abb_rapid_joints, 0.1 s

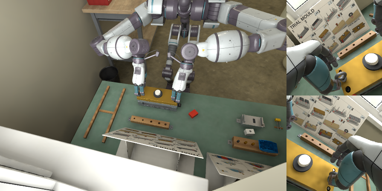R joints 103 49 -54 124 52 -97 61, 707 -159 136, 0 0 -100, 100 0 0, 37, tips 21 30 153, 34 87 155, 9 87 154. L joints 142 41 -101 121 63 -77 83, 707 51 135, 0 0 -100, -100 4 0, 38, tips 21 -29 153, 34 -87 154, 9 -87 154. Torso joints 277. Base. Camera 1256 88 925, -52 -24 -82, -26 96 -11
T_ROB_R: MoveAbsJ [102.5,48.5,-54.0,124.1,51.8,-97.0,60.7], vmax, fine, tool0;
T_ROB_R: g_MoveTo 37.4;
T_ROB_R: Set_thumb [21.1,29.6,152.8];
T_ROB_R: Set_index [34.0,87.4,154.9];
T_ROB_R: Set_middle [8.7,87.3,154.4];
T_ROB_L: MoveAbsJ [141.6,41.4,-100.5,121.4,62.8,-76.5,82.6], vmax, fine, tool0;
T_ROB_L: g_MoveTo 38.0;
T_ROB_L: Set_thumb [21.2,-28.8,153.0];
T_ROB_L: Set_index [33.6,-87.4,154.3];
T_ROB_L: Set_middle [9.0,-87.0,154.4];
Set_torso [276.9];
Set_base [0.0,0.0,0.0];

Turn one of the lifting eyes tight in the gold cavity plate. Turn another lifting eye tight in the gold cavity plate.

T_ROB_R: MoveAbsJ [102.7,48.0,-54.1,123.3,51.8,-96.5,59.7], vmax, fine, tool0;
T_ROB_R: g_MoveTo 37.6;
T_ROB_R: Set_thumb [21.3,30.0,153.2];
T_ROB_R: Set_index [34.0,86.8,154.9];
T_ROB_R: Set_middle [8.7,87.4,154.3];
T_ROB_L: MoveAbsJ [141.6,41.3,-100.7,120.6,62.8,-76.5,82.7], vmax, fine, tool0;
T_ROB_L: g_MoveTo 38.2;
T_ROB_L: Set_thumb [21.3,-28.5,153.0];
T_ROB_L: Set_index [33.6,-86.8,154.3];
T_ROB_L: Set_middle [8.9,-86.7,154.2];
Set_base [0.1,0.0,0.0];
